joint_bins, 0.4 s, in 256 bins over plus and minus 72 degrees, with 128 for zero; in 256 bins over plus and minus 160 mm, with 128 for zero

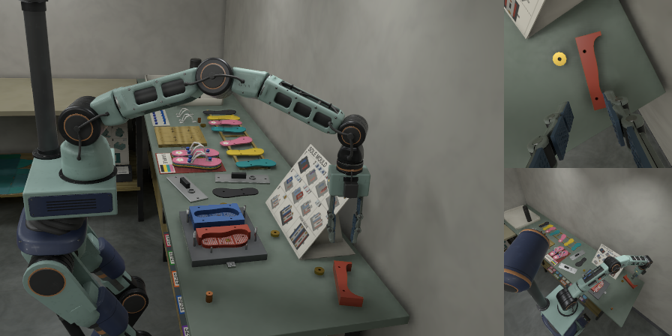R joints 15 63 -24 49 22 68 74, 658 -292 909, 6 -4 -100, 95 -30 7, 43. Torso joints 351. Base. Camera 96 -1235 1559, 28 87 -41, 96 -27 8

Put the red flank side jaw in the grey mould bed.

129 141 129 118 130 125 133 80 128 128 128 128
